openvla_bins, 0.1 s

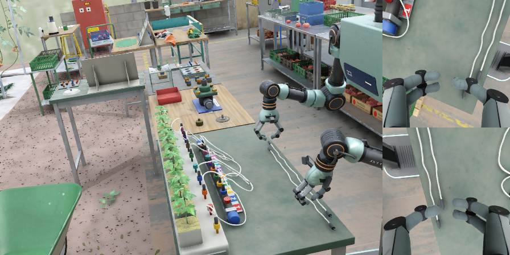R 353 53 1719, 5 94 34, -100 6 -2, 20, tips 0 -19 129, 12 18 130, -12 18 131. L 384 240 1232, -14 82 55, 91 -11 40, 20, tips 0 19 129, 12 -18 130, -12 -18 130. Base. Camera 843, -12 -91 -40

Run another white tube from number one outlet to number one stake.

130 131 132 134 125 123 42 128 128 128 128 128 128 128 128 128 139 134 126 115 141 121 41 128 128 128 128 128 128 128 128 128 128 128 128
